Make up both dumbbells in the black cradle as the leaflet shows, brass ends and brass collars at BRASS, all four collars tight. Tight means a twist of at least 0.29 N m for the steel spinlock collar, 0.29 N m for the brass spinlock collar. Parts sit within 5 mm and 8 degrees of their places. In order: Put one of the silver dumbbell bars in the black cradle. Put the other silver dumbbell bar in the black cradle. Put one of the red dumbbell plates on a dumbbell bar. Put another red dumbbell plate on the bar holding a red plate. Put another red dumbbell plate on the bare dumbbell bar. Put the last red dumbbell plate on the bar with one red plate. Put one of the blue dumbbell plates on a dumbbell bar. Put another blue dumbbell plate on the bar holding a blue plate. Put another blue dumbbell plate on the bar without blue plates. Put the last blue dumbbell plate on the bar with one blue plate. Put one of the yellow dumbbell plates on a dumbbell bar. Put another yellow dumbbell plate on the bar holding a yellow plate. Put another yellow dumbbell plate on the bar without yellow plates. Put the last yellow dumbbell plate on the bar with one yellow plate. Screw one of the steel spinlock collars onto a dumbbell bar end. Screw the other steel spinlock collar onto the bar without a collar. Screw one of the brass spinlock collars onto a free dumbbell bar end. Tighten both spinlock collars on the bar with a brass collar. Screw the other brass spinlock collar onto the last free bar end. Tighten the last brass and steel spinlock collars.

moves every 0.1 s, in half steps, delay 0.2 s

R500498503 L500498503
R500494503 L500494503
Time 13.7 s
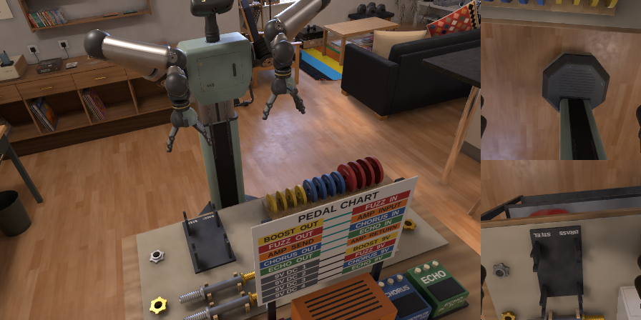C536 R438663506500600501595500531126t500425645i523574647m500574647r477574647e371575537 L528652535500600500405500469126t500576645i523426647m500426647r477426647e568564598

R500484503e503486498 L500484503e499486496
R500470503e503470498 L500470503e499470496
R500456503e503458498 L500458503e499460496
R500448503e504454499 L501448504e497456500
R500448503e504454499 L500448503e497456500
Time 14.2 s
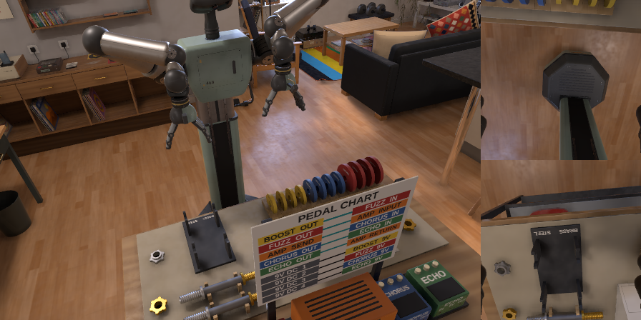C536 R438658506500600501595500531126t500425645i523574647m500574647r477574647e371571537 L528648535500600500405500469126t500576645i523426647m500426647r477426647e568560598

R500450503e504456499 L500450503e498456497
R500456503e503458498 L500456503e499458496
R501456502e503458498 L501456502e498458497
R501458502e505458496 L500460503e499460496
R500458503e503458498 L500460503e499460496
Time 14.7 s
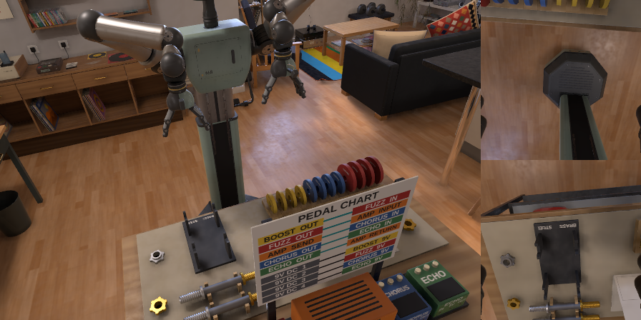C536 R438646506500600501595500531126t500425645i523574647m500574647r477574647e371559537 L528635535500600500405500469126t500576645i523426647m500426647r477426647e568548599

R500458503e503458498 L500458503e499460496
R500458503e503460498 L500456503e498460497
R501462504e505462496 L500462503e499462496
R501470504e502466493 L500472503e501466492
R500484503e502482493 L501486504e502480493
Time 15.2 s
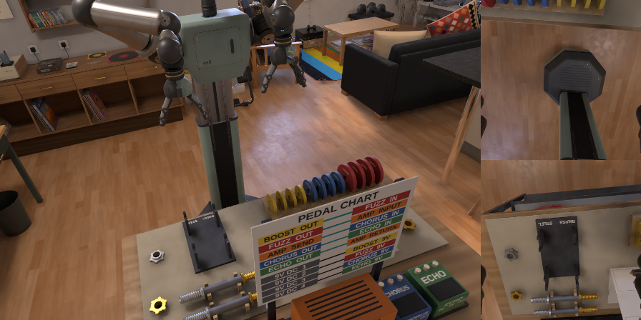C536 R438634505500600501595500531126t500425645i523574647m500574647r477574647e371548537 L528623535500600500405500469126t500576645i523426647m500426647r477426647e568537599

hold
hold
hold
hold
hold
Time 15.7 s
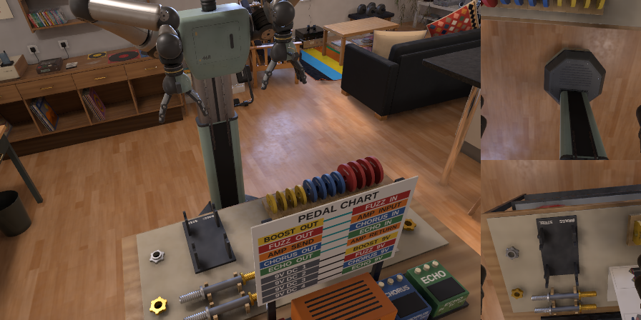C536 R438631505500600501595500531126t500425645i523574647m500574647r477574647e371543536 L529621535500600500405500469126t500576645i523426647m500426647r477426647e568532598

B504500500
B513499500
B524498501
B533498501
B540497501
B545497501
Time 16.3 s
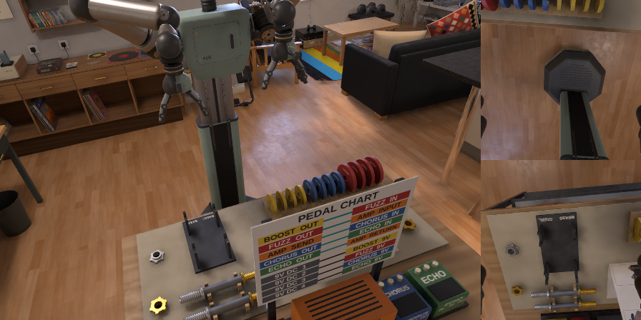C536 R439630502500600500595500531126t500425645i523574647m500574647r477574647e373543531 L529620532500600500405500469126t500576645i523426647m500426647r477426647e569532593

B547497502
B547497502
B545497501
B540497501
B532497501
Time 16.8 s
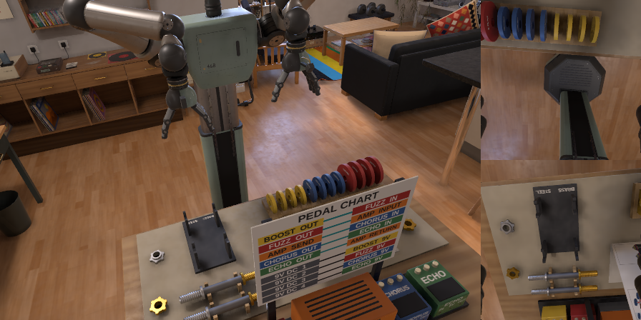C536 R446631476500600501595500531126t500425645i523574647m500574647r477574647e379543508 L536621507500600501405500468126t500576645i523426647m500426647r477426647e576532571

B523498501
B512499500
hold
hold
hold
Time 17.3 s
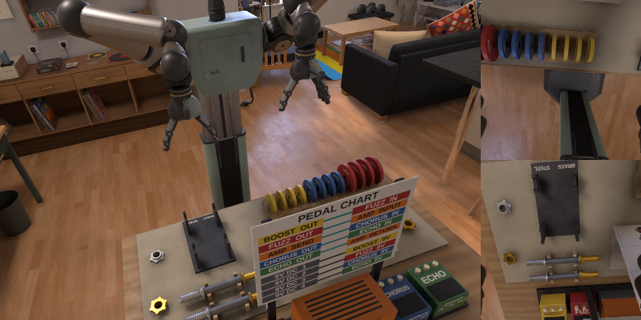C536 R450632461500600501595500532126t500425645i523574647m500574647r477574647e382543493 L540621491500600501405500468126t500576645i523426647m500426647r477426647e579532556

hold
hold
hold
hold
hold
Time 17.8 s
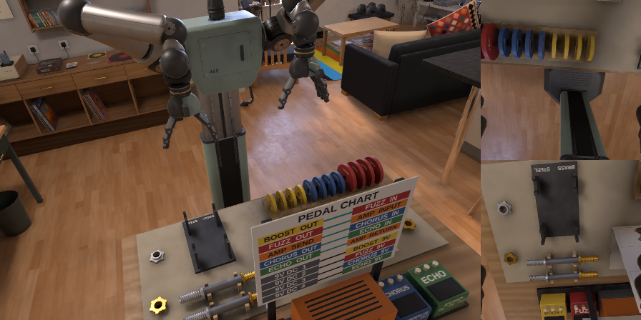C536 R449631463500600501595500532126t500425645i523574647m500574647r477574647e382543493 L540620493500600500405500468126t500576645i523426647m500426647r477426647e579532556

hold
hold
R500498503
R496500495500504500500
R486498488499508498500
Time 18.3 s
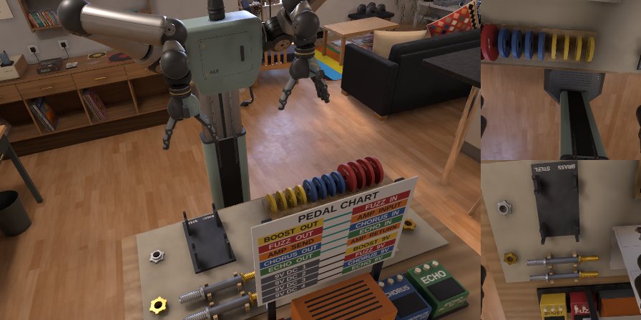C536 R449631462500600501595500531126t500425645i523574647m500574647r477574647e382543493 L540620493500600500405500468126t500576645i523426647m500426647r477426647e579532556

R475496484496514498500
R462492481495520496500e477498516
R452492477495524496500e470496523
R441492473494530495500e461502525
R433494469492536493500e455508527
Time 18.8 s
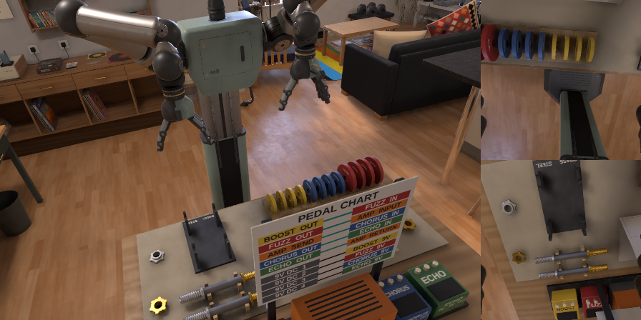C536 R444631458501600499598499522126t500425645i523574647m500574647r477574647e378544495 L540621492500600501405500468126t500576645i523426647m500426647r477426647e579532556

R426496466492540493500e451512531
R417502468493544491500e446518535
R411506473494548489500e441524538
R406514477496552488500e439532539
R408524483496552485500e438542541
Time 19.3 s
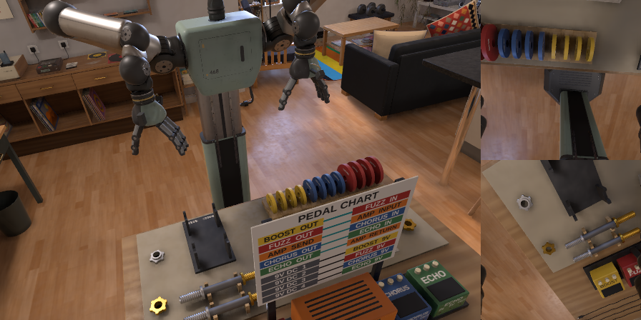C536 R425630449506599492599493487126t500425645i523574647m500574647r477574647e364547504 L540621493500600500405500468126t500576645i523426647m500426647r477426647e579532556

R413534489499554483500e439548542
R418546495502554480500e442560540
R429558500504554479500e447570536
R445570505506552478500e453578531
R462578507507548479500e461582525
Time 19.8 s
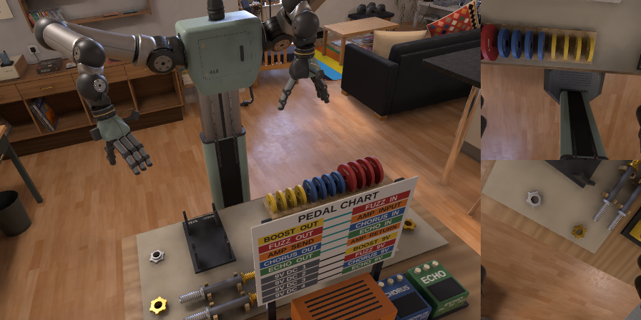C536 R403636444514598486582480446126t500425645i523574647m500574647r477574647e346560516 L540621493500600500405500468126t500576645i523426647m500426647r477426647e579532556

R478578504505544481500e471584518
R489570499502536486500e483578508
R498560494501528492500e492570499
R505554491499522496500e497566492
R517552489498520497500e503566490 Le498502497
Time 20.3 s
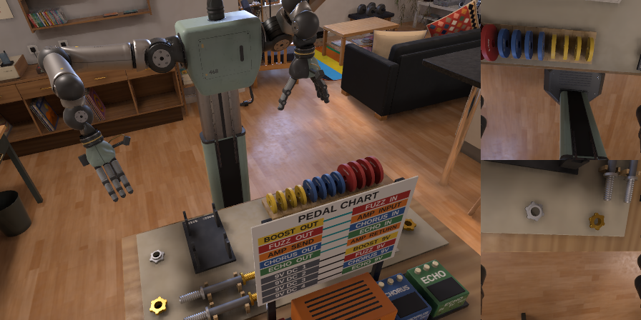C536 R391658443527594481542471414126t500425645i523574647m500574647r477574647e336583522 L539620493500600500405500468126t500576645i523426647m500426647r477426647e579532556

R529550488496516498500e506568482
R541542484496512498500e515564473
R548540483497510500500e521562466
R555532480496508501500e525552463
R560528479494506502500e528544461 L502500503
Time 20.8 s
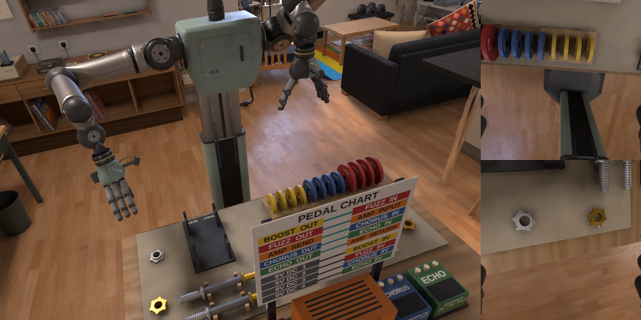C536 R395671440526593475526468409126t500425645i523574647m500574647r477574647e338599518 L540621493500600500405500468126t500576645i523426647m500426647r477426647e579532556

R564520478492504503500e531538458
R564514478492502503500e536532455
R562508479492502503500e537522453
R560504479492500506500e536514455
R556498481491498507500e537510456
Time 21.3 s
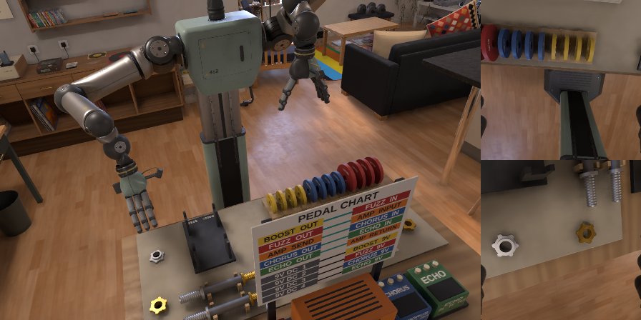C536 R412680432523592469521464409126t500425645i523574647m500574647r477574647e345610508 L540621493500600500405500468126t500576645i523426647m500426647r477426647e579532556

R553494484489498506500e533504461
R549492485491498505500e533502464
R543490484492498506500e533500464
R537488486491498507500e531498468
R531488488491498505500e526498475
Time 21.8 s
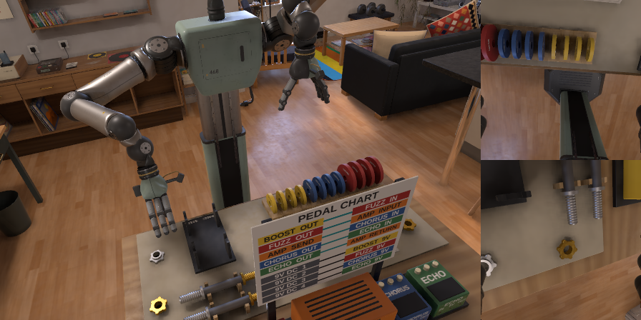C536 R426681426519591462524459412126t500425645i523574647m500574647r477574647e354612497 L540621493500600500405500468126t500576645i523426647m500426647r477426647e579532556

R525490493492500503500e520494480
R518492494495500504500
R515490496495498504500
R509494498
hold
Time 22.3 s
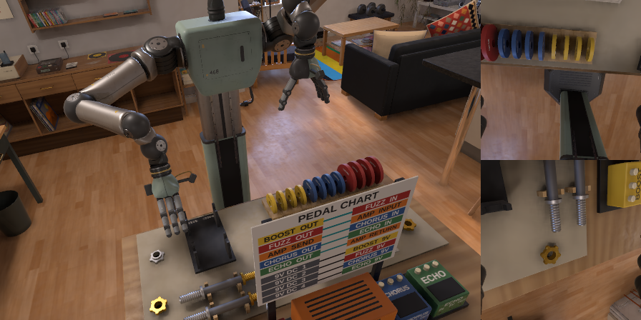C536 R434678423515589457527454415126t500425645i523574647m500574647r477574647e360611491 L540621493500600500405500468126t500576645i523426647m500426647r477426647e579532556

hold
hold
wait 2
R502496506
hold
hold
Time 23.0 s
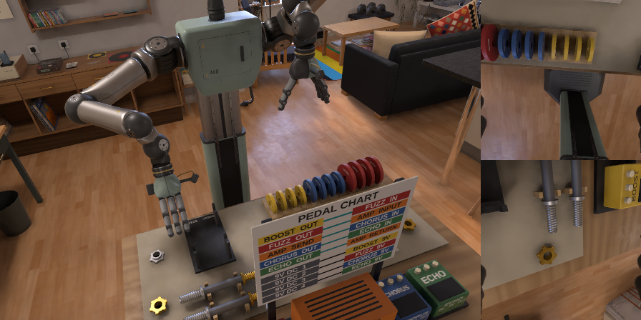C536 R435678422515588456528453416126t500425645i523574647m500574647r477574647e361611490 L540621493500600500405500468126t500576645i523426647m500426647r477426647e579532556

hold
R512514499t500502500i500498500m500498500r500498500
R528532494t500506500i500494500m500494500r500494500
R544552488t500509500i500491500m500491500r500491500
R553564484t500510500i500490500m500490500r500490500
R559572485t500510500i500490500m500490500r500490500e553536477
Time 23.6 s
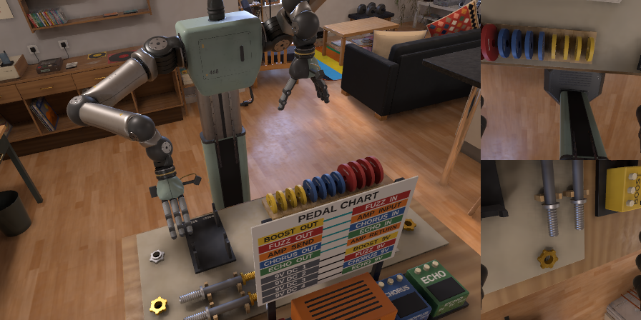C536 R438681422515588456528453416126t500427645i523571647m500571647r477571647e363613489 L540621493500600500405500468126t500576645i523426647m500426647r477426647e579533556

R561574483t500508500i500490500m500490500r500490500e556534477
R559574485t500506499i500489499m500489499r500489499
R559574485t500506499i500489499m500489499r500489499
R558570483t500506500i500489500m500489500r500489500
R555568485t500508499i500489500m500489500r500489500
